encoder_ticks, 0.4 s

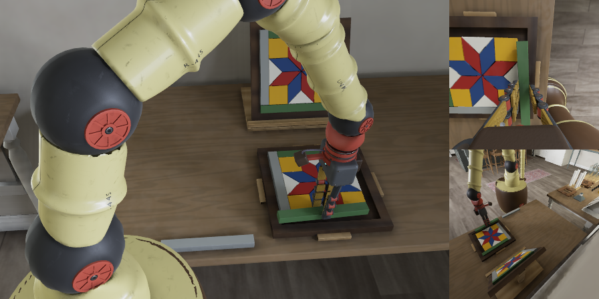R joints 60 17 38 93 1 33 26, 296 -461 74, 0 1 -100, -100 -5 0, 24. Torso joints 237. Base. Camera -317 -177 870, 72 -6 -70, -8 -100 0
2736,2238,2478,3102,2060,2425,2342,24,237,0,0,2048

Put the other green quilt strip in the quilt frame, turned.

2743,2252,2473,3084,2052,2427,2372,16,237,0,0,2048
